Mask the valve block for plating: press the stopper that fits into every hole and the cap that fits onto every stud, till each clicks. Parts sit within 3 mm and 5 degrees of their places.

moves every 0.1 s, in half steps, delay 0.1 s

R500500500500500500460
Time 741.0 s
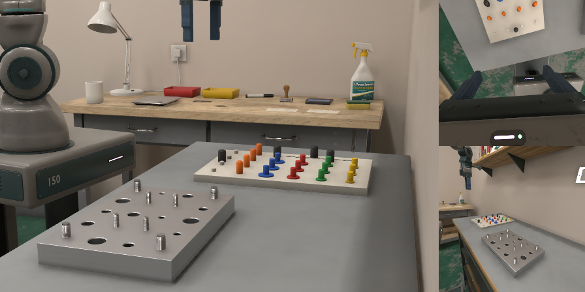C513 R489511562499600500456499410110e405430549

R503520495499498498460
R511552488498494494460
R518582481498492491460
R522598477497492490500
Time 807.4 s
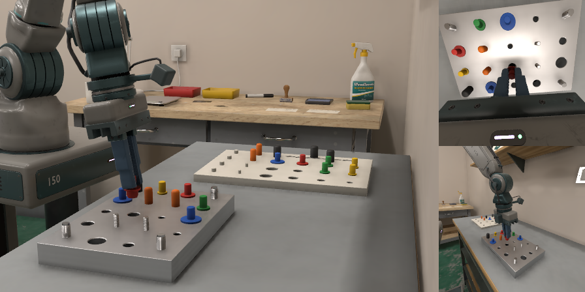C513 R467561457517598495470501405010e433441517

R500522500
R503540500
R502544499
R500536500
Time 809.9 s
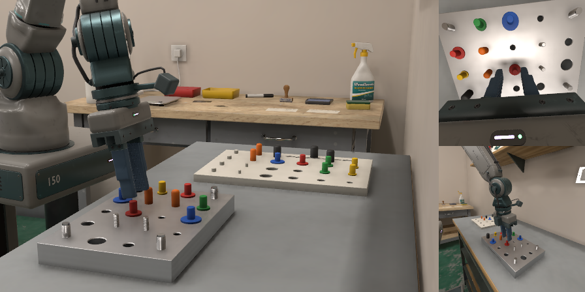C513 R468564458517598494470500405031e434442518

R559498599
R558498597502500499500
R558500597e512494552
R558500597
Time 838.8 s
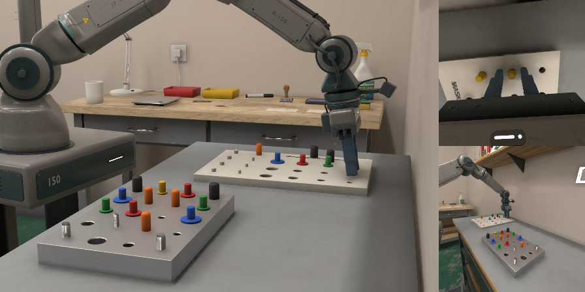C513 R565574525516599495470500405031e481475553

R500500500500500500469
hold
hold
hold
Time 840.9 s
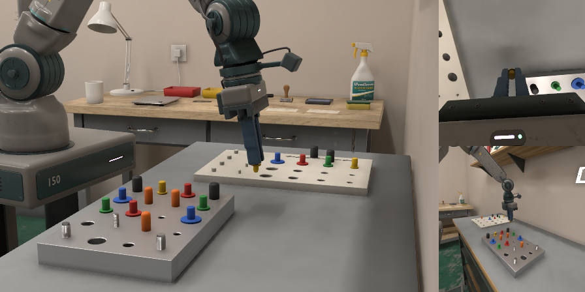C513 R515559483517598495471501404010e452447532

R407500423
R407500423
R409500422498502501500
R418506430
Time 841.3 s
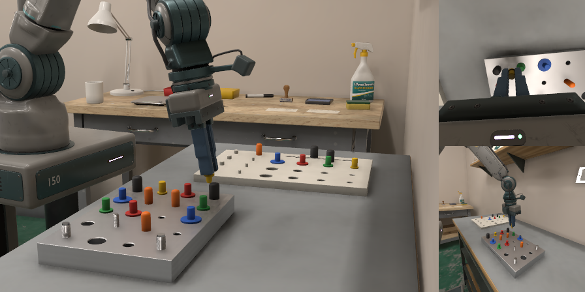C513 R495559468517598495470501404010e444445524

R433516443
R456518461e498508476
R479510484
hold
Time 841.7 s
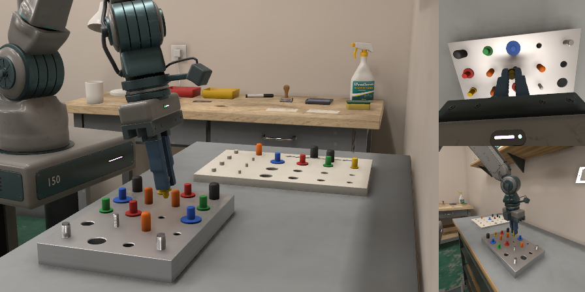C513 R479561454517598495470500405010e441445516

R501498502
hold
hold
R500522500
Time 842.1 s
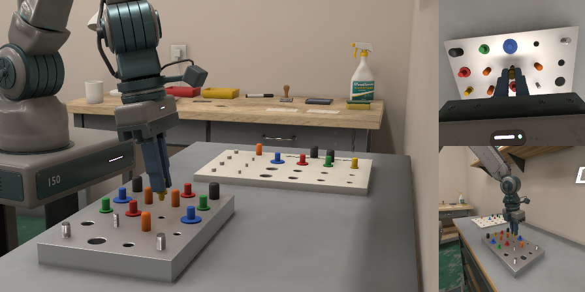C513 R479561453516599495470500405010e441445516

R502542499
R500546497
R499536498
R498526501
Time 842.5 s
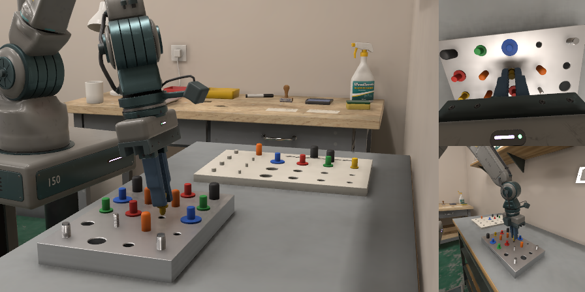C513 R479568453516599495470500405010e443448513

R500524500
R502520499
R502526499
R502528499
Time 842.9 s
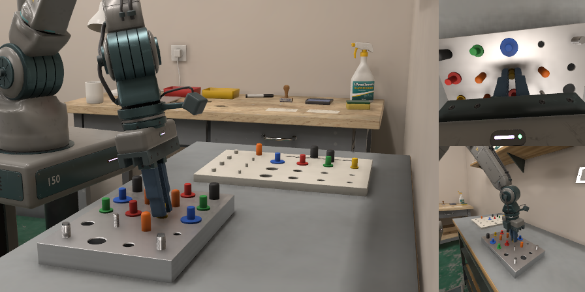C513 R479571453517598494470500405010e444449511

R502524499
R502512499
R500500500
R500496500
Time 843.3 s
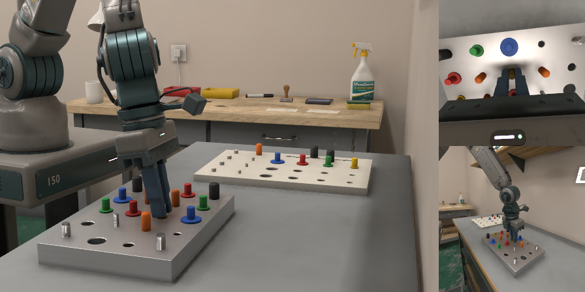C513 R479571453517598495470500405010e444449511

hold
hold
R500496500500500500521
hold
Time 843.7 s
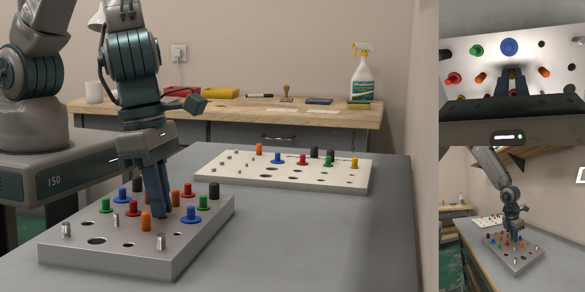C513 R479571453517598495470500405016e444449511

hold
hold
R500496500
R500476500
R505456506
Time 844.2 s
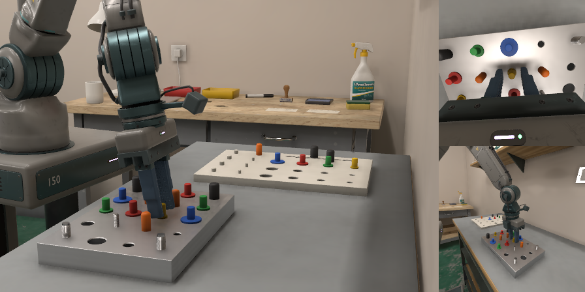C513 R479570453517598495470500405031e444449512

R526458538
R549474573
R565490594
R567496595
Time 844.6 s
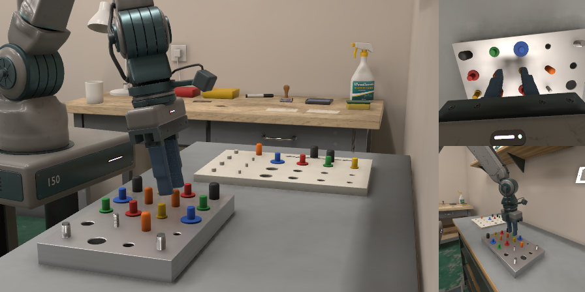C513 R482563458517598495470500405031e442445519

R564500595e521494555
R564500595e521498555
R565500596e520500553
R565500596e517502550
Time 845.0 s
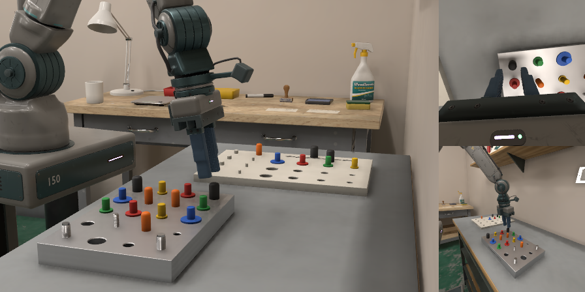C513 R497562480516598494470500405031e446443531

R565500594e519504549
R565500594e520508550
R564500595e520510550
R565500596502498499500e522512549
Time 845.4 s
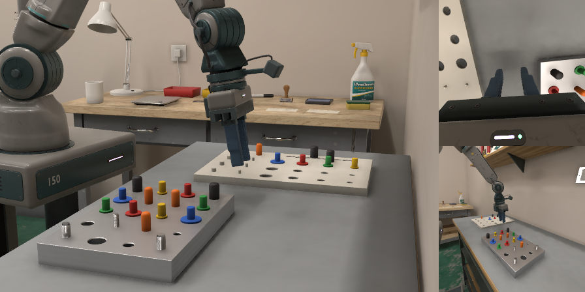C513 R510562499516599494469500405031e450444541

R565500596
R567500595
R564500595
R564500595
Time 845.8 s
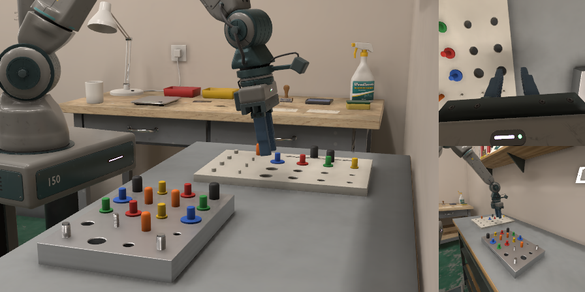C513 R524562519517598495470500405031e455447552

R564500595
R563502593
R554508580
R542512561
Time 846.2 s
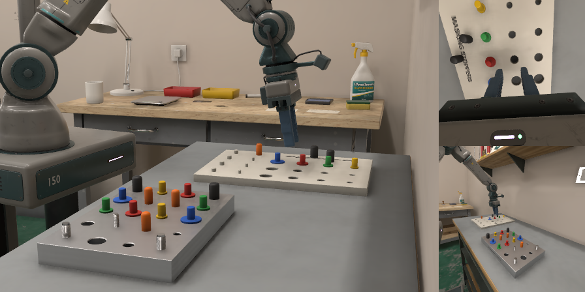C513 R535562536516598495470500405031e460452562

R524510532
R507504512
hold
hold
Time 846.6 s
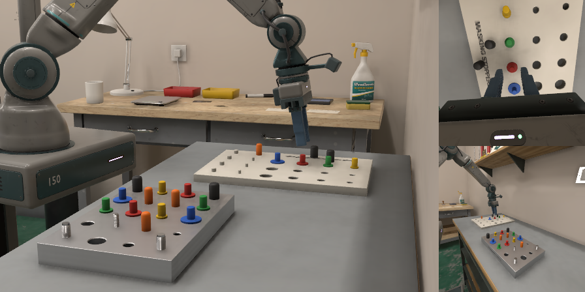C513 R543564546516598495470500405031e463456566

R500522500
R502544499
R502552499e523524507
R500542500
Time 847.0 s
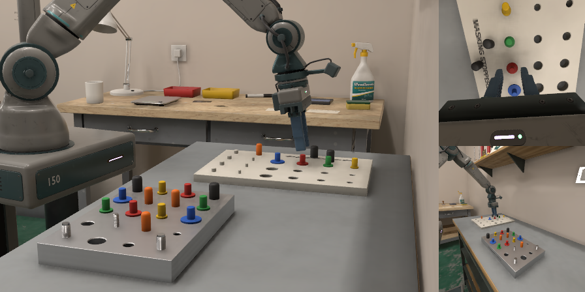C513 R542567546517598495470500405031e465458566

R498522501
R500508500
hold
hold
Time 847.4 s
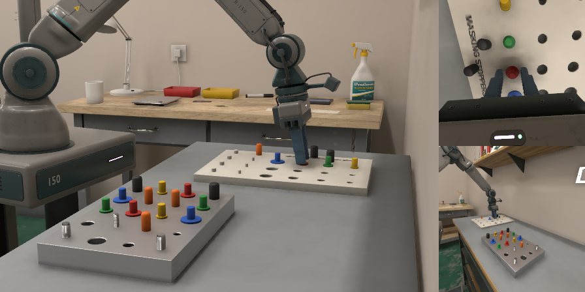C513 R543574547517598495470500405031e467460567

R500500500500500500469
hold
hold
hold
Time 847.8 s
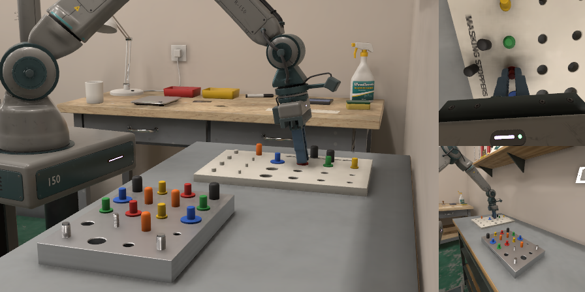C513 R543574547517598495470500405011e467460567

R500494500
R500472500
R496446495
R481428479
R460428457
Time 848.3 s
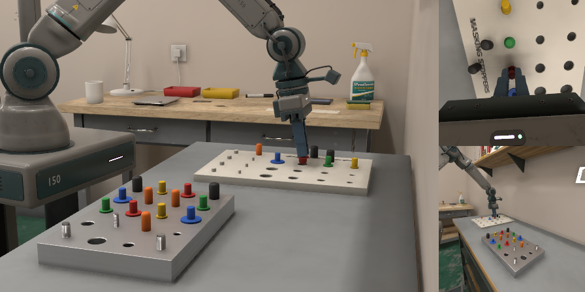C513 R543569546517598495470500405010e465458567

R442450434
R429476419
R423496411
R421500412
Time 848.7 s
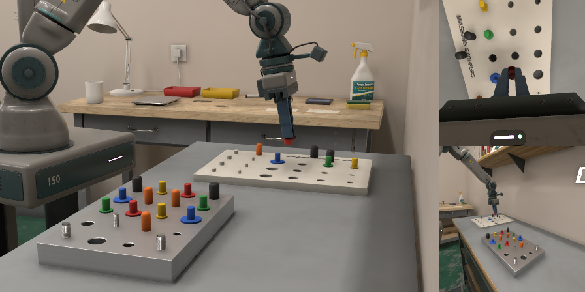C513 R532559535517598495470500405010e455448560

R420500413
R421500412e467478462
R421500412
R421500412
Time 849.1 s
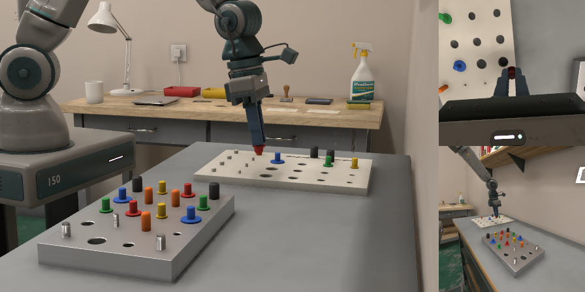C513 R516558517517598495470501405010e447443550

R421500412
R420500410
R421500412
R421500412
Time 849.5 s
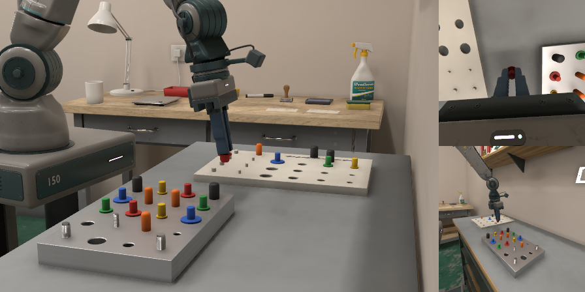C513 R499558499517598495470501404010e441439541

R421500412
R421502412
R421500412498502501500
R421500412
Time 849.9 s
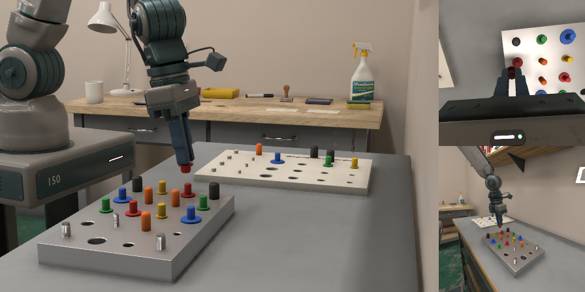C513 R485559483517598496470501404010e435438532

R421500412498500501500e491506461
R421500412e494508458
R421500412
R421502415
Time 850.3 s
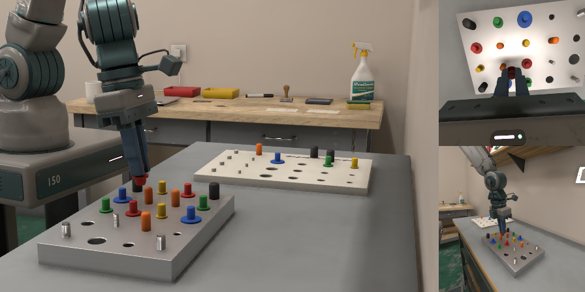C513 R467559463517598495470500405010e433439524

R434512428
R450518445
R473514470
hold
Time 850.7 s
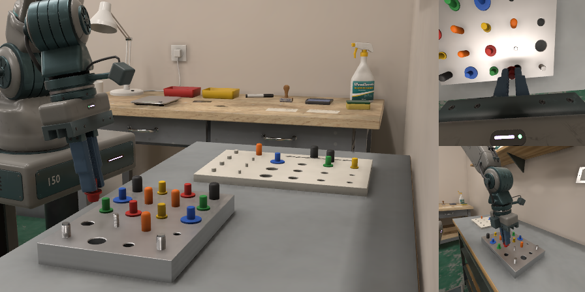C513 R454561448517598495470500405010e431442514

hold
hold
R500520500
R501540502
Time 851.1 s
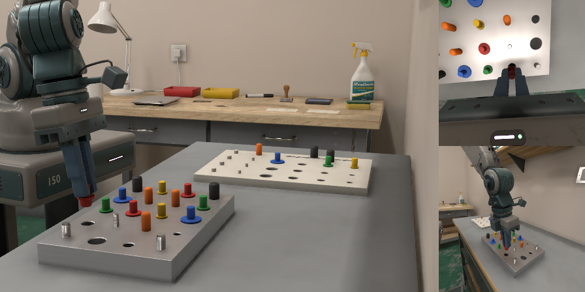C513 R452561447517598495470500405010e431443512

R503546500
R503536500
R500526500
R500522500
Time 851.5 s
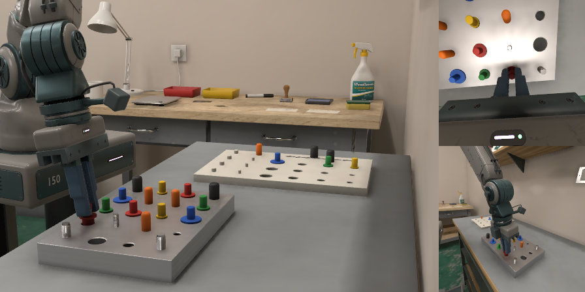C513 R453568447517598495470500405010e434446508

R503522500
R503524500
R503526500
R503524500
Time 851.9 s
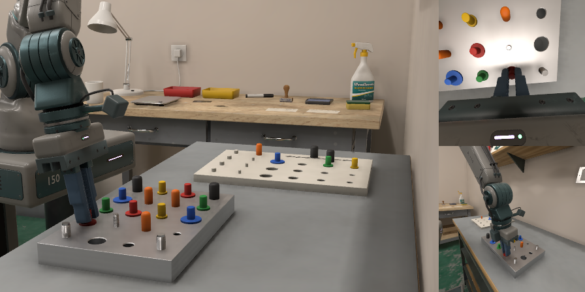C513 R453571447517598494470500405010e434446506

R501512502
R500498500
R500496500
hold
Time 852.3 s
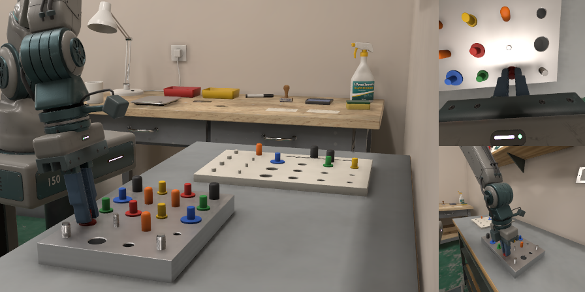C513 R453571447517598495470500405010e434446507

hold
R500496500501500502521
hold
hold
hold
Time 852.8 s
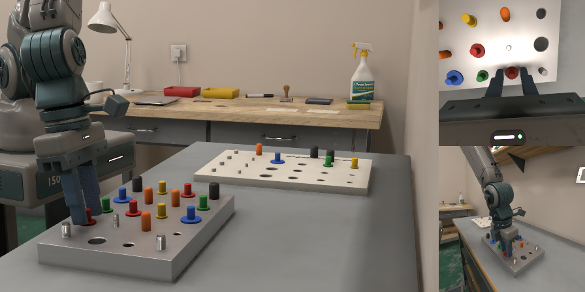C513 R453570447517598495470500405030e434446507

R501486502
R501462502
R516454523
R541468557e501476558
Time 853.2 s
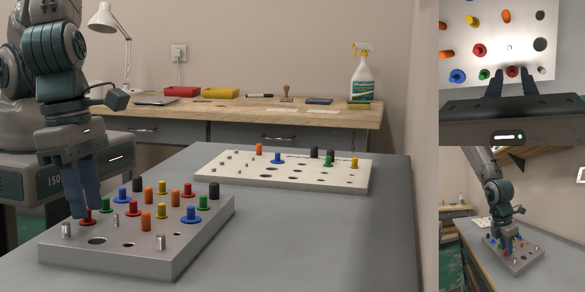C513 R453568447516599495470500405031e433445509

R565486586500500500500e509480565
R572496596e509482562
R571498597e507484556
R570500596e507488553
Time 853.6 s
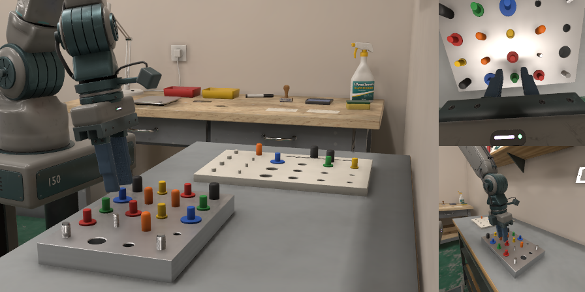C513 R464562462516599495470500405031e434440521

R571500594
R572500596
R570500596
R571500597
